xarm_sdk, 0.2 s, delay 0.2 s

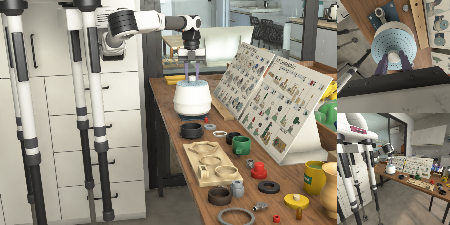R 516 -199 168, 0 0 -100, 87 -49 0, 32. Base. Camera -273 -1662 527, 40 87 -29, 90 -43 -3
arm.set_servo_cartesian([516.3, -199.4, 168.1, -180.0, -0.2, 60.7])
arm.set_gripper_position(248)
base.move(0.0, 0.0, 0.0)

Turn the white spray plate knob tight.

arm.set_servo_cartesian([515.9, -200.4, 168.2, -180.0, -0.2, 46.8])
arm.set_gripper_position(364)
base.move(-0.2, 0.0, 0.0)
